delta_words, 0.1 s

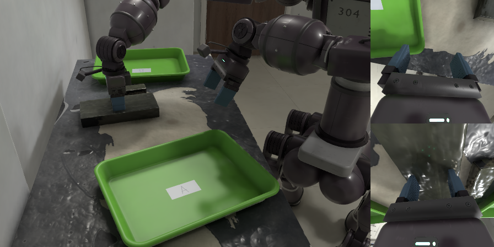R -216 530 957, 0 100 1, -28 -1 96, 64. L 86 427 823, -44 89 -11, -23 0 97, 91. Camera 579, 0 54 84, 100 0 0

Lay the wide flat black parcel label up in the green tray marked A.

R down 2 tipaway 0 L up 1
